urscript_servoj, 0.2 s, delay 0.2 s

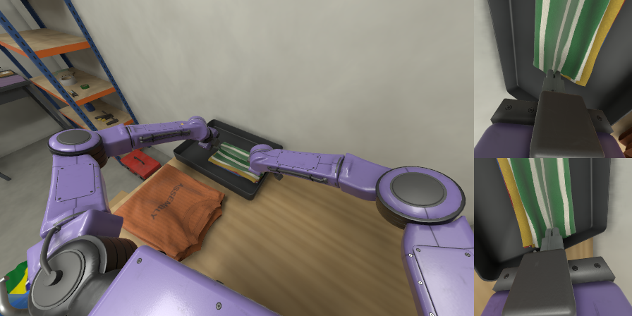R joints 104 -4 59 77 -88 -57 24, 582 117 886, 52 17 -84, 85 -16 50, 2. L joints 102 61 61 92 -84 -52 -51, 628 341 886, 49 -9 -87, -85 16 -50, 2. Torso joints 731. Base. Head 22 48. Camera 123 30 1446, 62 25 -74, 37 -93 0
servoj([1.8072, -0.0754, 1.0345, 1.3378, -1.5433, -0.9932, 0.4225]) # right
rq_move(250) # right
servoj([1.7841, 1.0673, 1.0732, 1.6102, -1.4625, -0.8997, -0.8908]) # left
rq_move(250) # left
set_torso([0.731])
set_base([0.000, 0.000, 0.0000])
set_head([0.3829, 0.8380])

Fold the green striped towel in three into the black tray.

servoj([1.8000, -0.0769, 1.0298, 1.3544, -1.5295, -0.9865, 0.4323]) # right
rq_move(254) # right
servoj([1.7866, 1.0816, 1.0564, 1.6317, -1.4554, -0.9183, -0.8843]) # left
rq_move(255) # left
set_base([0.000, 0.000, 0.0002])
